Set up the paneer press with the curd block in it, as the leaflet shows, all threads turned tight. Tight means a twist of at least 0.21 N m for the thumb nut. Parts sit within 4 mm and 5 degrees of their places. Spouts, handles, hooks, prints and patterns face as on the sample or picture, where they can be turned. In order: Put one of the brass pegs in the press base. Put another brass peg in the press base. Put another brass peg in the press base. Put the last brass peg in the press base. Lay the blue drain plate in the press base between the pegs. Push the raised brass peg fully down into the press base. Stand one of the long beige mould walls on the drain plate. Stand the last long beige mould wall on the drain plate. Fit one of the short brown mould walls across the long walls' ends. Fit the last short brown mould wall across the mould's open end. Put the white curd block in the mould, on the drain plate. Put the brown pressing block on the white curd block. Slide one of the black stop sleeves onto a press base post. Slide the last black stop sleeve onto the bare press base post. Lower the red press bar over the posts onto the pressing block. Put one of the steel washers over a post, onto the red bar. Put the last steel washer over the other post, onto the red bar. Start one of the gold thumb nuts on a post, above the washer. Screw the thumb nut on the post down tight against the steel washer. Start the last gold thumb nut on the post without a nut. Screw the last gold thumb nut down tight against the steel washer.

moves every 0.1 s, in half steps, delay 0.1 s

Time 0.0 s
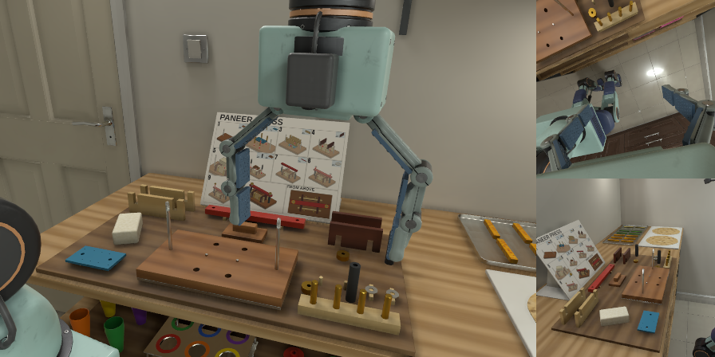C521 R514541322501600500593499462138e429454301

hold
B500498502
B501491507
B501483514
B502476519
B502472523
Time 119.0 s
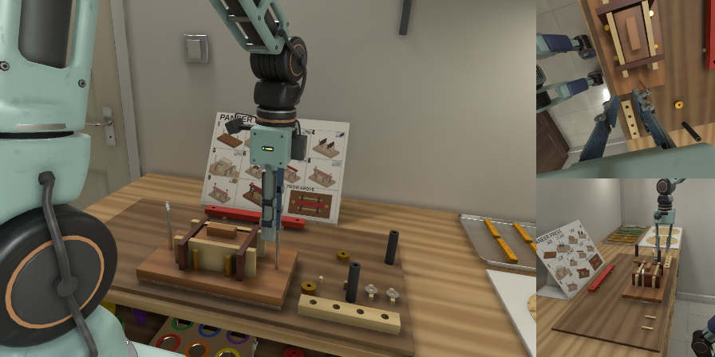C521 R509574388500600501525499597032e465455329

R610508497
R610516506
R596534510
R579546510
R553542507
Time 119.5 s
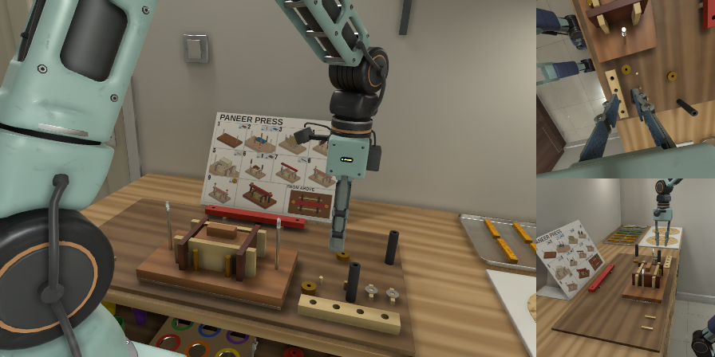C521 R538578387500600500525500597032e480461340

R529528504
R511512501
hold
R499500502
hold
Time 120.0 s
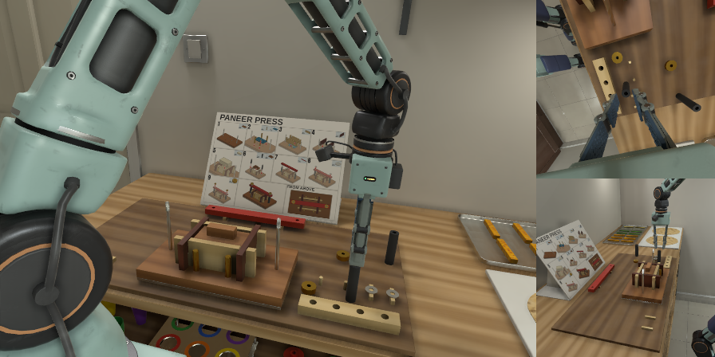C521 R546584387501600500525500597032e487466344

hold
hold
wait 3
R500512500
R500524500
R500536500
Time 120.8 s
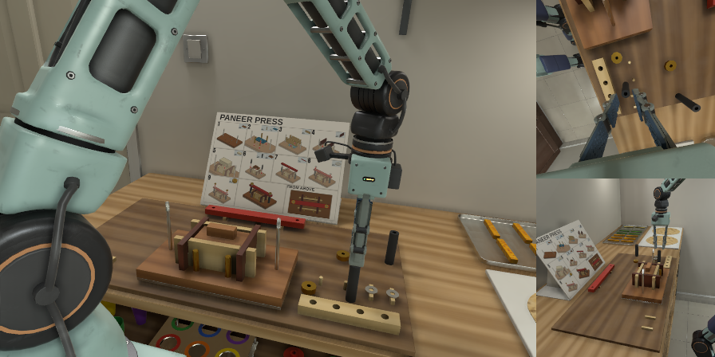C521 R546585388501600500525500597032e487466344

R500540500
R498536499
R498528499
R500514500
hold
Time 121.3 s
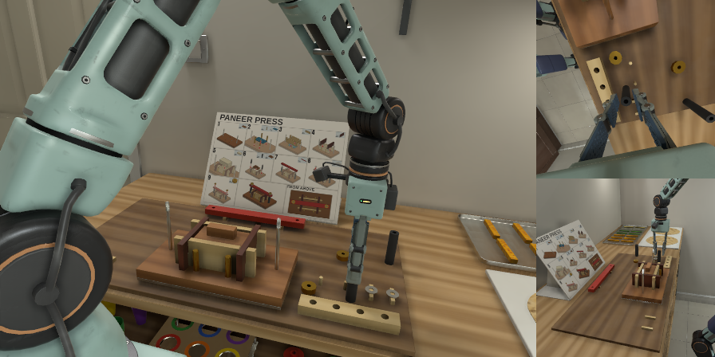C521 R546595388501600500525500597032e490469347

R500500500
R500500500500500500468
hold
hold
hold
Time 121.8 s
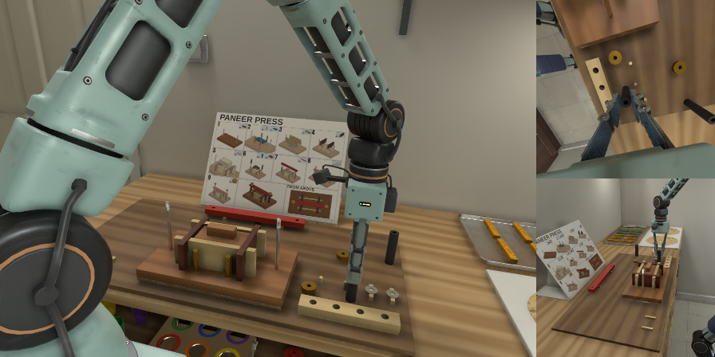C521 R546595388501600500525500597019e491469347

hold
hold
hold
hold
R497488501
R495472502
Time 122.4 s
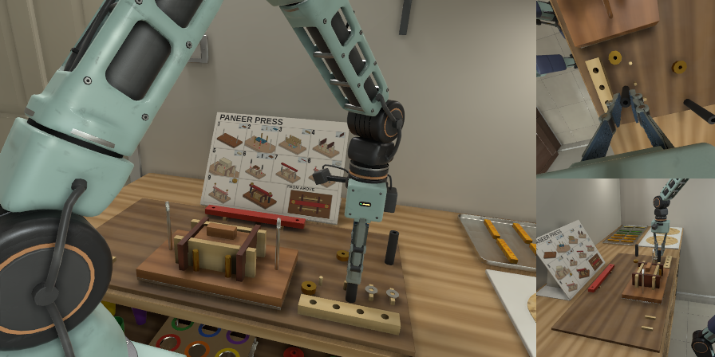C521 R546595388501600500525500597018e491469347

R488446505
R480424508
R473408508
R470398509
R469398511
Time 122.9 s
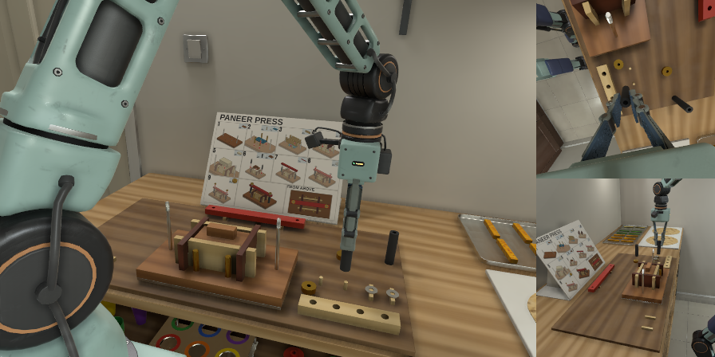C521 R541576389501600500525499597018e482463341

R463402514
R444418520
R422440527
R411468532497500501500
R408492533
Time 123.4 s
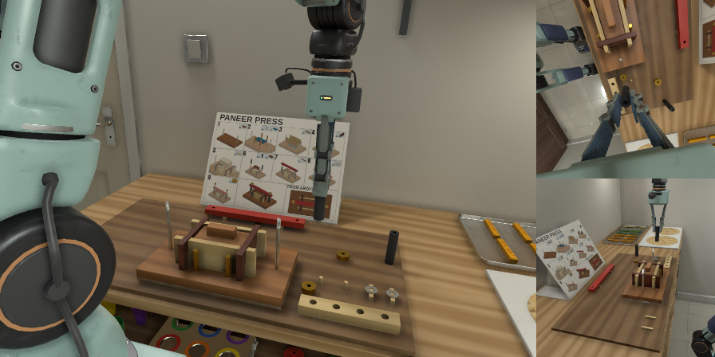C521 R525554395502600500525500597018e470457333

R424504528
R447506519
R472512510
R489514503
R499510502
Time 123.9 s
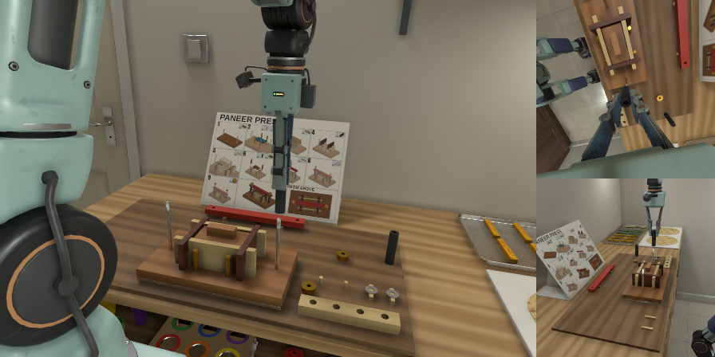C521 R510555400501600499525501597018e465455331

R500504500
hold
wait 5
R500502500
R502506501
R502510501
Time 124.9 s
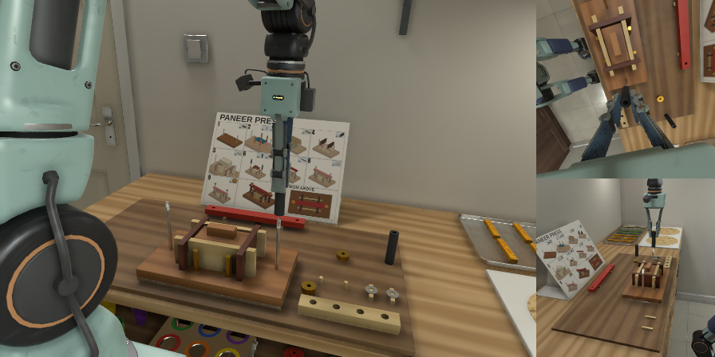C521 R510556400501600499525500597018e465456332

R503512499
R501512498
R500510500
R500510500
R500500500
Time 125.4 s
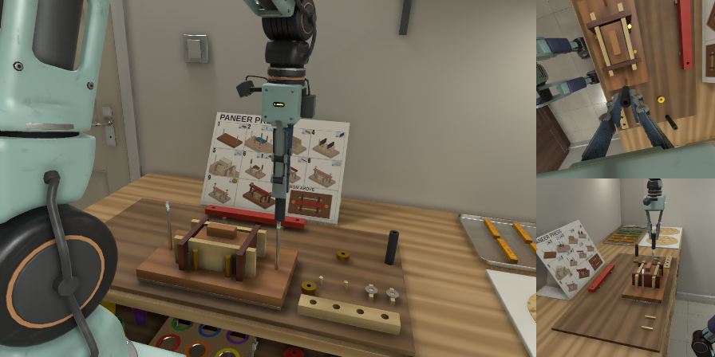C521 R510559400501600499525500597018e466456332

hold
hold
hold
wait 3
R499500502
R498502504
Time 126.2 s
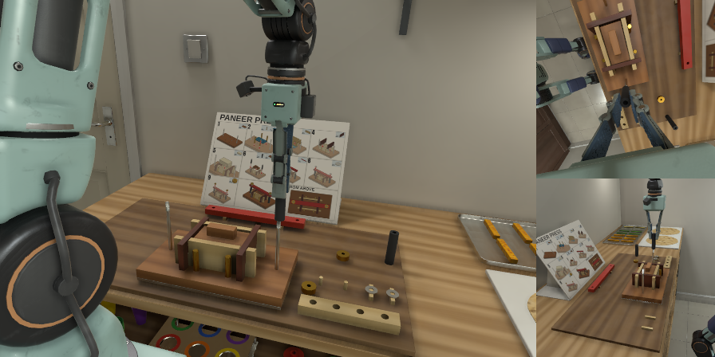C521 R510559400501600499525500597018e465456332

R497502501
R498502499
R499502497
R502502496
R504502497
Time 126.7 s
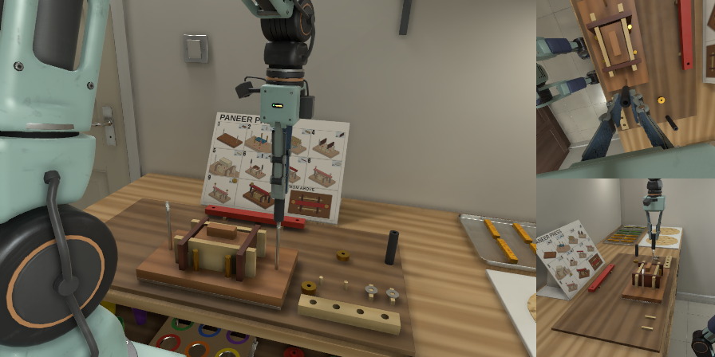C521 R510559400501600499525500597018e465456332

R504504497
R503504499
R502502501
R501502503
R501502503
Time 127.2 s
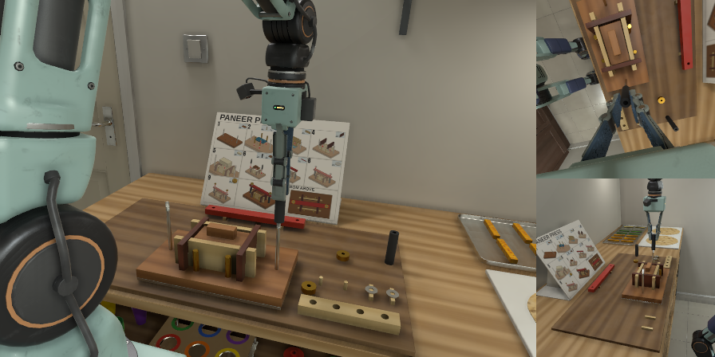C521 R510560400500600500525500597018e466456333

R499502502
R497502501500500500500
hold
R496502498
R499502497
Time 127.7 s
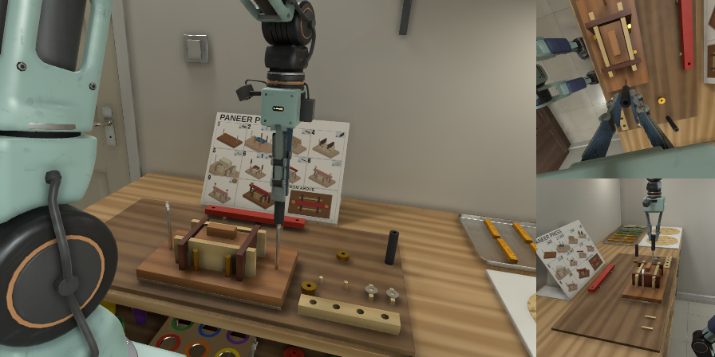C521 R510561401500600499525501597018e466456333

R503502499
hold
hold
hold
R500502500
R500506500
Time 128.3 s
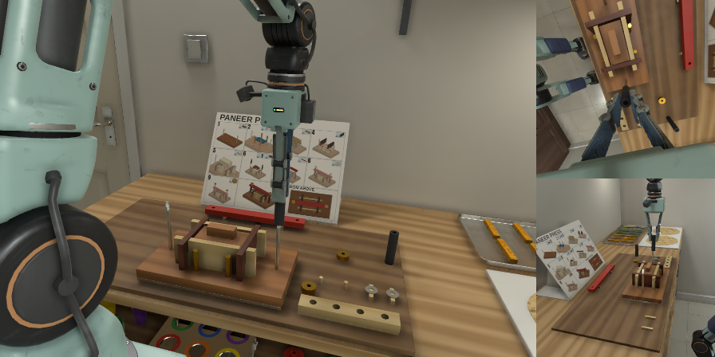C521 R510561401500600499525501597018e466456333

R500510500
R500512500
R500512500
R500512500
R500510500
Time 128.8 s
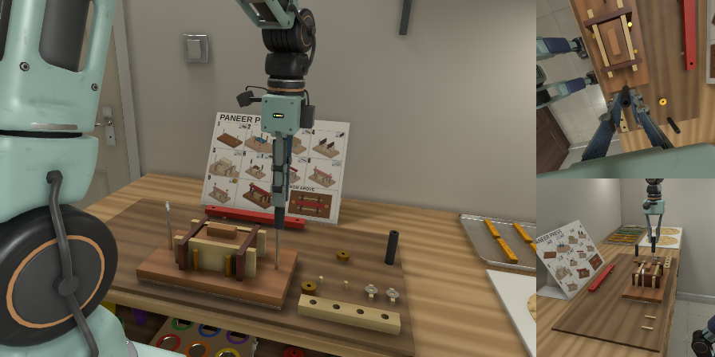C521 R510564401500600499525501597018e467456334

R500500500
hold
hold
hold
hold
hold
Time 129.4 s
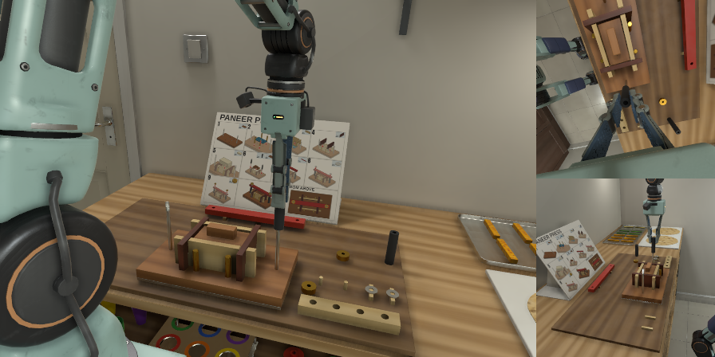C521 R510564401500600499525501597018e467456334

hold
R499502502
hold
R499504502
R498504499
R500500496
R502500496
R504502497
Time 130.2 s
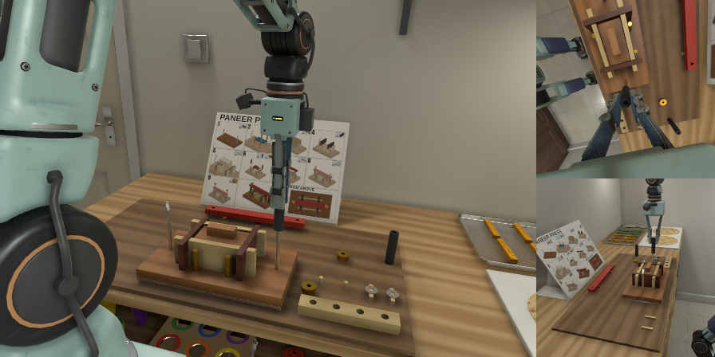C521 R510564400501600500525500597018e467456334

R503504499
R503504499
R502504501
R502504501
R501504503
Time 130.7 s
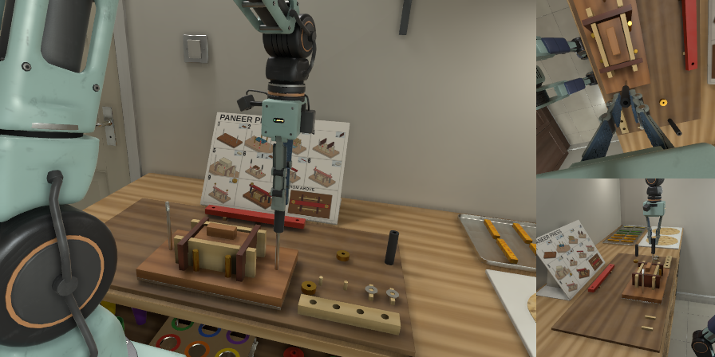C521 R510565401500600499525501597018e467457335

R499502502
R497502501
R498502499
R499504497
R501504498
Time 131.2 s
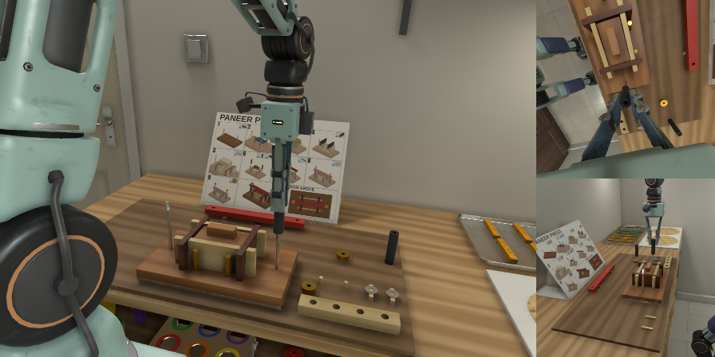C521 R510566401500600499525501597018e467457335

hold
hold
R500512500
R500524500
R500538500
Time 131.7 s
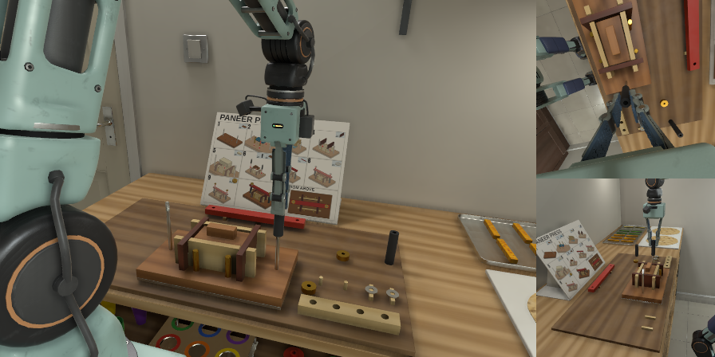C521 R510568401500600499525501597018e468457335

R501548498
R501556498
R501554498
R501550498
R501544498
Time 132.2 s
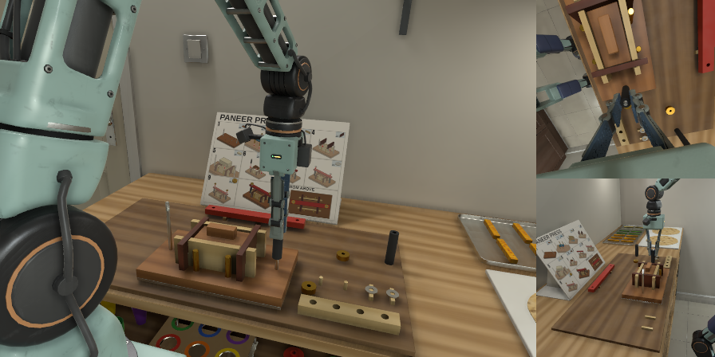C521 R510582401500600499525501597018e471459341

R501532498
R501520498
hold
hold
R503502499498500499513
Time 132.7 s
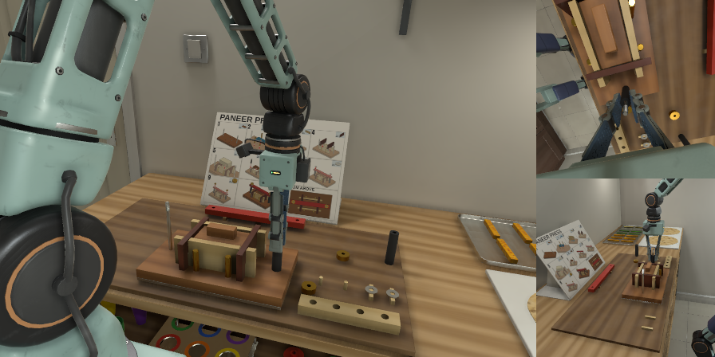C521 R510588401500600499525500597018e473461344

R503500499
hold
hold
hold
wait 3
R500486500
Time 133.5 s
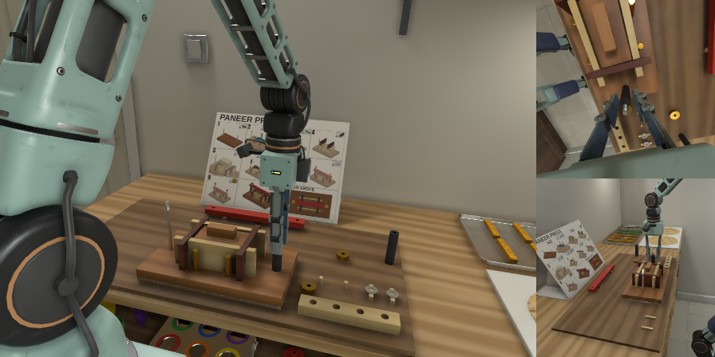C521 R510588401501600499525501597032e473461345

R500470500
R500454500
R500446500
R500442500
R503446499
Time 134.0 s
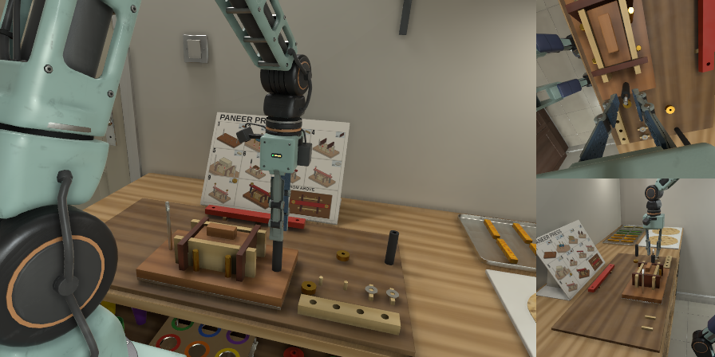C521 R510579401501600499525501597032e470459340

R508458502
R516476504
R539488512
R566494521
R590498527
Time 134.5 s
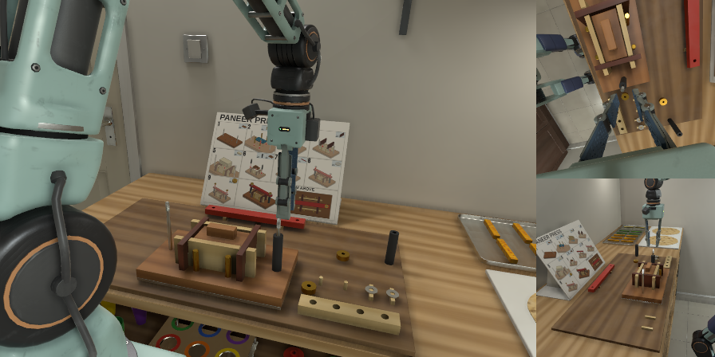C521 R514569402501600499525501597032e470458338

R603502532
R609502533503500499500
R609502533
R608502532
R607508534
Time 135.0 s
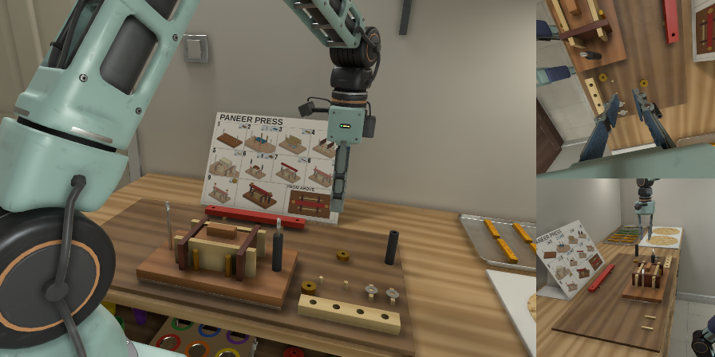C521 R542569410500600499525501597032e486468350

R603524532
R595540530
R582556525
R564564520504500497500
R542550515
